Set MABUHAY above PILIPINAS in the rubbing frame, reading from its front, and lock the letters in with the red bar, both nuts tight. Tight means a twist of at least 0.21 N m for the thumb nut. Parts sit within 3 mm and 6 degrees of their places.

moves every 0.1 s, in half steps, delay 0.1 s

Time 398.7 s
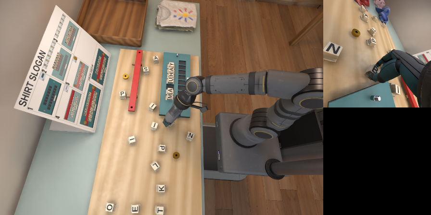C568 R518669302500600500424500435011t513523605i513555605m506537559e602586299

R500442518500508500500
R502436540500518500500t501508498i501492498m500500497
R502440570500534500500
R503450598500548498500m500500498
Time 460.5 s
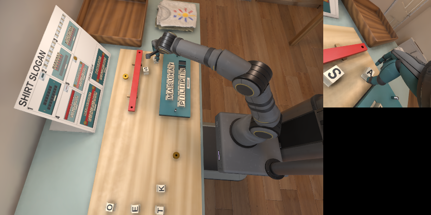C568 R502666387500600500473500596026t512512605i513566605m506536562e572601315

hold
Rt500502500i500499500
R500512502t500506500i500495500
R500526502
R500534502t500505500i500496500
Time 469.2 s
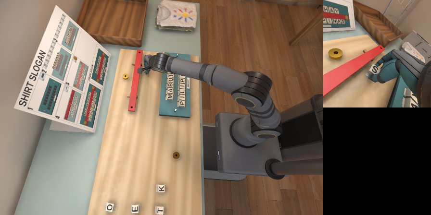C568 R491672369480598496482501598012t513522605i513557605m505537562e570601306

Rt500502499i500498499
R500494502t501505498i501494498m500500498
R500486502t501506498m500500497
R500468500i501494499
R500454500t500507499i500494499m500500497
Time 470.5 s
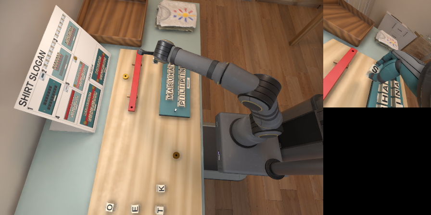C568 R506654374480598508543501590011t513523604i513556605m505537555e571598302

R584502517500598498500
R585502519500598498500
R583506519500598498500
R583512519500598498500
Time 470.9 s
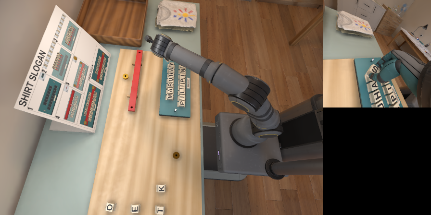C568 R520654377488598517582501557011t513523604i513556605m505537555e567602303

R574520518500590498500
R564526515500576498500
R550530513500558498500
R535528508498540498500
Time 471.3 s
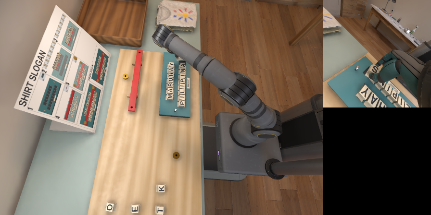C568 R534659380499598521600500503011t513523604i513556605m505537555e562609311

R519520506498522498500
R508510503
R502502500500502500500
hold
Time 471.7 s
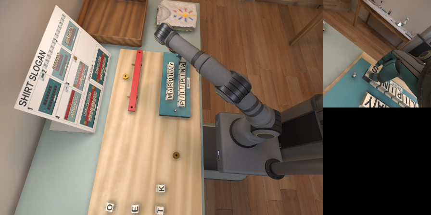C568 R536661381502598520600499493011t513523604i513556605m505537555e562611313

hold
hold
R498504502
R498508502498498500500
R498512500
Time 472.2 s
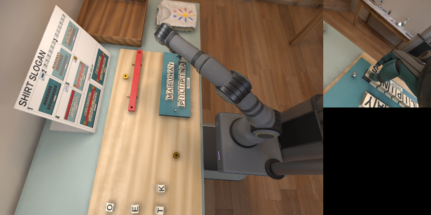C568 R536662381502598520600500493011t513523604i513556605m505537555e561611313

R500512500
R500514500
R500514500
R500514500
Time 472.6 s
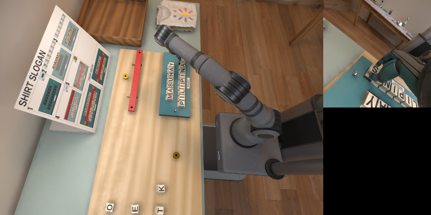C568 R536665381501598519600500494011t513523604i513556605m505537555e561611313

R500512500
R500512500
R500512500
R500514500
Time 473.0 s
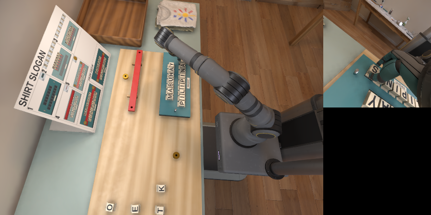C568 R536667381501598519600500494011t513523604i513556605m505537555e561612313

R500514500
R500510500
hold
hold
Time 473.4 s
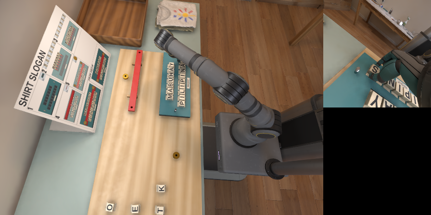C568 R536669381501598519600500494011t513523604i513556605m505537555e560612313

R500500500t499505499m500501499
R500502500t500502499i501497499m500500499
Rt500499500i500501500m500499500
Rm500499501
R498496500t500498500i500502500m500500501
R500490500t500498500i500502500
R500476500t500496500i500504500
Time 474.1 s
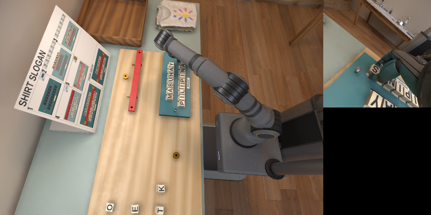C568 R536669381501598519600500494013t512521604i513558605m505537555e560612313

R500462500500498500500t500494500i500505500m500500503
R500448500500488500500m500500505
R500442496498474500500m500500505
R495446492498454500500i500501500m500500504
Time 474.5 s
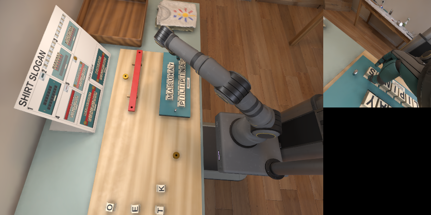C568 R536662381501598519600500498021t512516604i513562605m505537559e563609311

R491458489496436498500
R483474488496414498500m500500502
R472488485494400497500
R460496482494392497500
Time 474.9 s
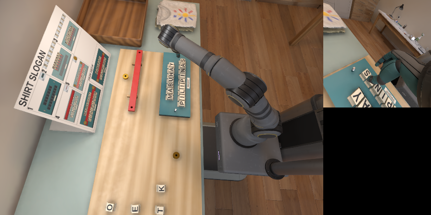C568 R534655379493599516592500540022t512515604i513563605m505537562e571599304

R450500481495390494500
R440500480495388494500
R431500477497388494500
R423498474497390494500
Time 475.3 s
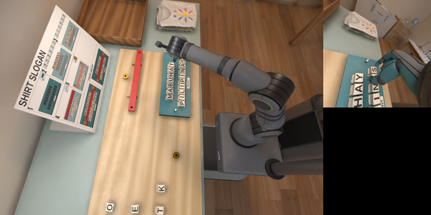C568 R526655376490599507553499585022t512515604i513563605m505537562e579593301

R418498471499390494500
R414498469499390494500
R410500467500388496500
R406510466502388496500
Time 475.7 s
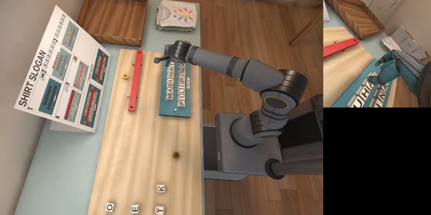C568 R510655369493600499478500598022t512515604i513563605m505537562e585591302

R404520466502390496500
R404528466504390496500
R404530466504392498500
R410530469502400500500
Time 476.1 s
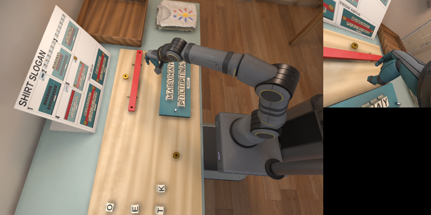C568 R495658363498600498426500568022t512515604i513563605m505537562e582593308

R423530474502414500500
R442530482500434502500
R459530488500454502500
R477520494498474502500
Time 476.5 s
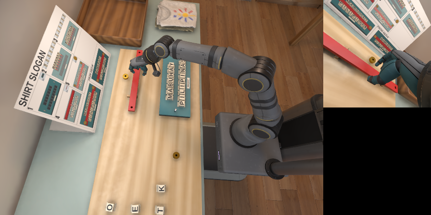C568 R480664357500600500401500515022t512515604i513563605m505537562e574602321

hold
R498502500
hold
hold
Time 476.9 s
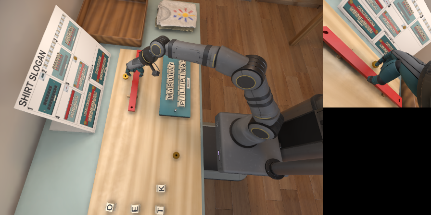C568 R478666357500600500400500507022t512515604i513563605m505537562e573604323

R500506500
R500514500
R500520500
R500522500
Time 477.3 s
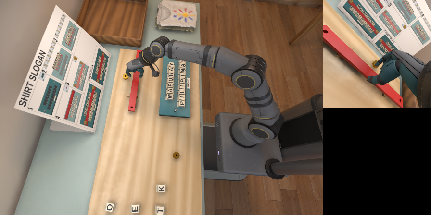C568 R478667357500600500400500507022t512515604i513563605m505537562e573604323

R500522500502500500500
R500520500
R500514500
hold
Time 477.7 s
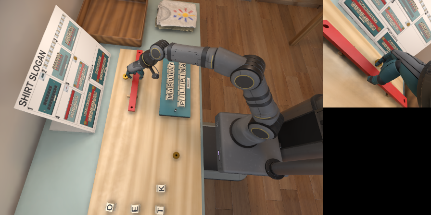C568 R478671357500600500400500507022t512515604i513563605m505537562e572605323

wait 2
Rt500503500i500498500
R500500500t500505500i500495500
hold
Rt500505500i500495500
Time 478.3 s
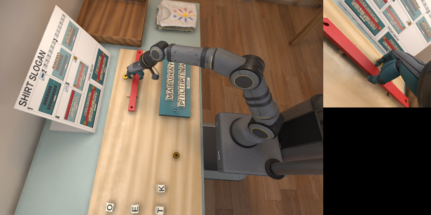C568 R478672357500600500400500507018t512518604i513560605m505537562e572605323

R500498502t500499500i500495500
Rt501500500i500499500
Rt501505499i501496499m500500499
R500498500t501507499m500500497
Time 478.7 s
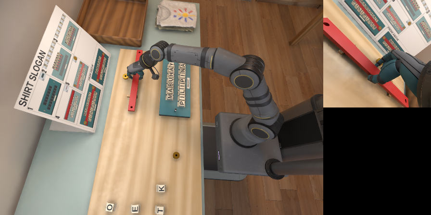C568 R478672357500600500400500507016t513519604i513558605m505537562e572605323

R500494500t500507499i500495499
R500486500m500500497
R500468500m500500497
R502452500
R514438498m500500498
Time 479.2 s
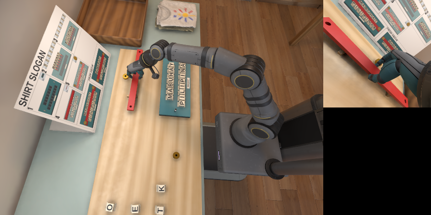C568 R478670357500600500400500507015t513520604i513558605m505537558e573605323

R530434497
R556438494
R580446491
R604464491
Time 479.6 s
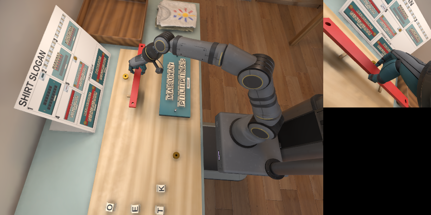C568 R483659356500600500400500507015t513520604i512558605m505537557e578599320

R622482489498500498500
R631496488
R633502488
R621512487
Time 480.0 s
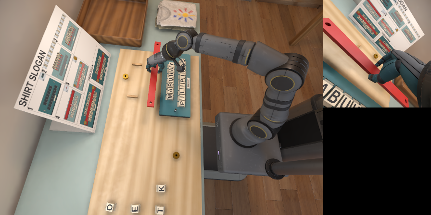C568 R503654355500600500400500507015t513520604i512558605m505537557e593590313

R603522489
R578528492
R556528496
R530520499
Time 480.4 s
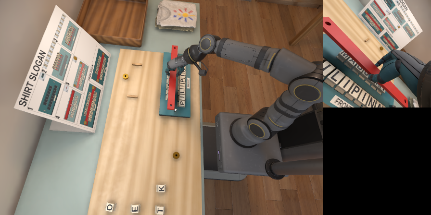C568 R524658353500600500400500507015t513520604i512558605m505537557e604586303

hold
R502502500
hold
hold
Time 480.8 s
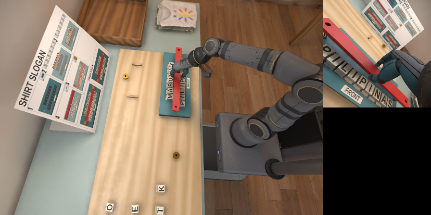C568 R527660353500600500400500507015t513520604i512558605m505537557e605585302

hold
R500502500500498502500
R500506498
R502510500502498502500
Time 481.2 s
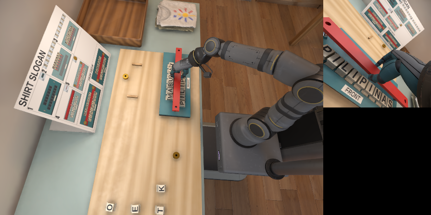C568 R527660353500600500400500506015t513520604i512558605m505537557e605585302

R500514500
R500514500
R498514500
R500512500
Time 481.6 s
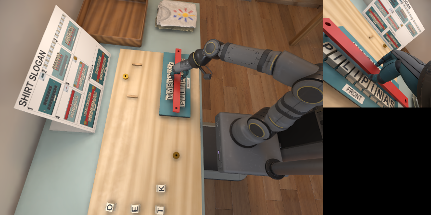C568 R527663353499600501400499506015t513520604i512558605m505537557e604586303

R500512500t499505499i501494499m500500499
R500508500
hold
hold
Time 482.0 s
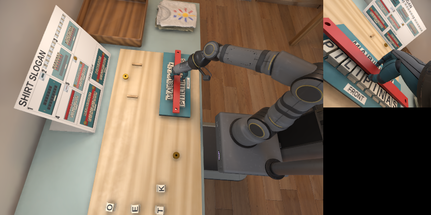C568 R527665353499600501400499506015t512520604i513558605m505537556e604586303

hold
Rt500503499i501497499
Rt501500500i500499500
Rt500499500i500501500
R500496500t500498500i500502500
R500494500t500498500i500502500
R498492500t500495500i500506500m500500502
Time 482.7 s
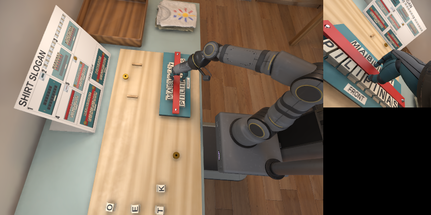C568 R527664353499600501400499506017t512518604i513559605m505537556e604586303

R498480500t500492500i500509500m500500504
R498466500i500507500m500500505
R500452500t500496500m500500504
R500448500m500500503
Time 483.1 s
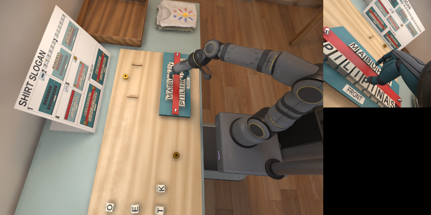C568 R527660353499600501400499506028t512511604i513567606m505536560e605585302

R500462502
hold
hold
hold
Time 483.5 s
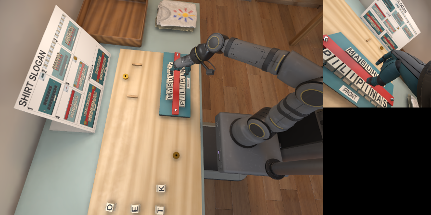C568 R527654353499600501400499506029t512510604i513568606m505536562e606585300

hold
Rt500498501i501504501m500500504
Rt500491501i503510501m499503519
Rt500484500i505516500m499521536
Rt501483498i505514499m499541537
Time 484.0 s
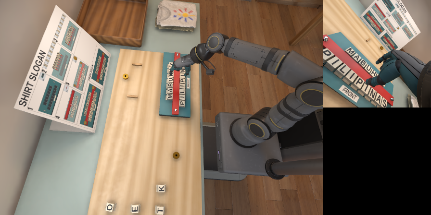C568 R527654353499600501400499506038t512505605i514575607m505537574e606585300

Rt501487498i505511498m501549524
Rm501533507
Rt500497499m501518500
hold
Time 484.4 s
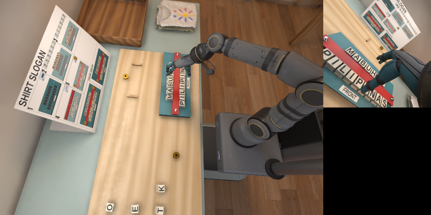C568 R527654353499600501400499506081t513490603i520588605m505586605e606585300

hold
hold
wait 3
R501498476500488500500t500508501i500497500m500497500
R502496445500474500500t500513501i500492501m500491500
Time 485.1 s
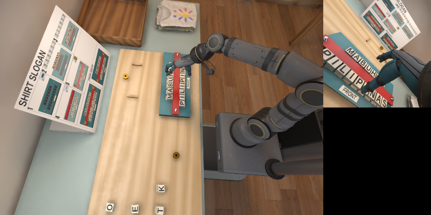C568 R527654353499600501400499506081t513490603i520589605m505589605e606585300

R508496403500452500500t500516501i500488500m500487500
R512498372498434500500t500513500i500492499m500487500
R517498343498414500500t500506500m500488500
R521500327498400498500t500505500i500494499m500495500
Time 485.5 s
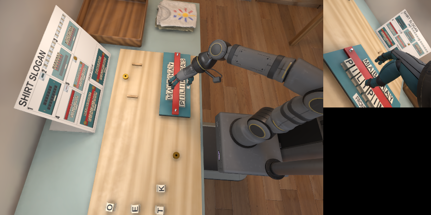C568 R529654335499600501403499475056t513507604i520575606m505575605e610585295

R521502327500390498500i500495500m500495500e510502477
R516508335498388498500i500495500m500497500
R508516350498388498500t500503500i500499500m500498500
R499524361498388498500t500506500i500498500m500498500
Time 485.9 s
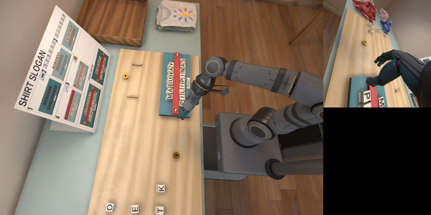C568 R533654305499600501439500421047t513510604i520570605m505569605e613585290

R486528371498386498500t500501500i500499500m500499500
R473530376498388498500t500499500i500498500
R462530387498400500500
R459530402498414500500
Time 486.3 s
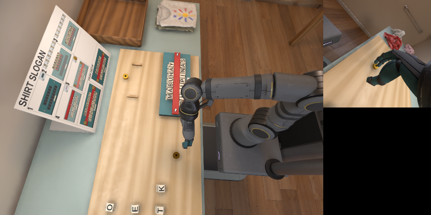C568 R531659281500600500505500400044t513512604i520569605m505568605e602586298

R464530425498436500500
R470528447498456500500
R483518472500476502500
R493508489500490502500
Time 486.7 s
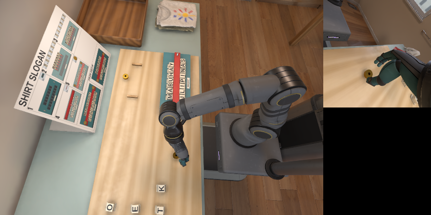C568 R525665268501600499542499409045t513511604i520568605m505568605e584591304

hold
hold
R498520502t500503500i500497500m500497500
R498540500t500505500i500495500m500495500
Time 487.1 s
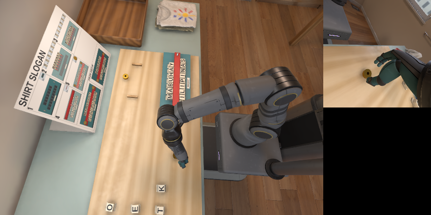C568 R525666267500600500544500410044t513511604i520568605m505568605e582592304

R498548500i500495500
R498536500t500504500i500495500m500495500
R500518502t500504500i500495500m500495500
R500506502t500504500i500495500m500495500
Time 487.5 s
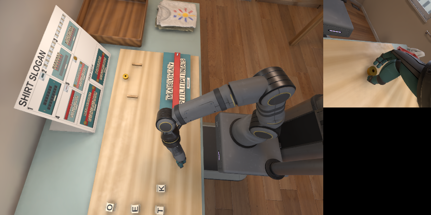C568 R524673267500600500544500410032t513517604i520561605m505561605e579594305

Rt500504500i500495500m500495500
Rt500504500i500495500m500495500
Rt500504500i500495500m500495500
Rt500504500i500495500m500495500
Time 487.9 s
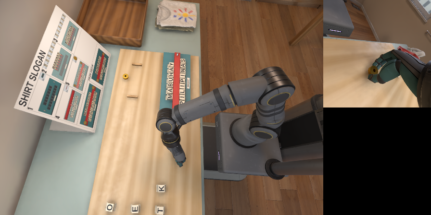C568 R524673267500600500544500410023t513520605i520556606m505556605e579594305

Rt500502500i500499500m500499500
Rt500506499i500498499m500498499
R500494500t500508498i499498499
R500486500t500510498i499495499m500496499
R500470500t500509498
